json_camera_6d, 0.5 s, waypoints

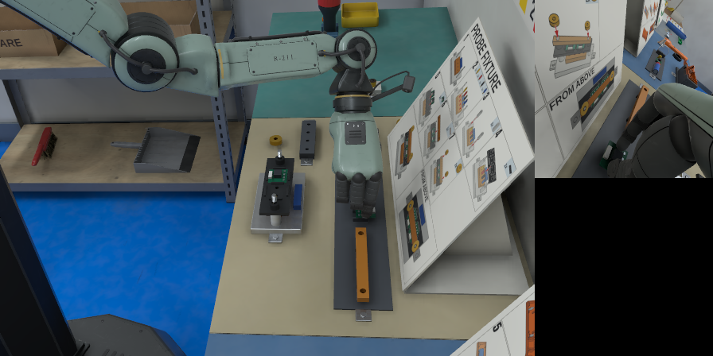R 170 45 1106, 8 78 62, -7 63 -78, 6, tips 20 37 149, 21 72 150, 8 53 86, -13 48 76. Camera 771, -8 -78 -62
{"arm": {"position": [0.170, 0.045, 1.106], "rotation": [0.994, -0.017, -0.103, -0.070, 0.627, -0.776], "gripper": 0.006, "thumb": [0.020, 0.037, 0.149], "index": [0.021, 0.072, 0.150], "middle": [0.008, 0.053, 0.086], "ring": [-0.013, 0.048, 0.076]}}

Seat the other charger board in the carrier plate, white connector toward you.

{"arm": {"position": [0.152, 0.016, 1.086], "rotation": [0.920, -0.269, 0.287, 0.391, 0.545, -0.742], "gripper": 0.000, "thumb": [0.020, 0.042, 0.148], "index": [0.022, 0.067, 0.149], "middle": [0.008, 0.053, 0.082], "ring": [-0.013, 0.049, 0.073]}}
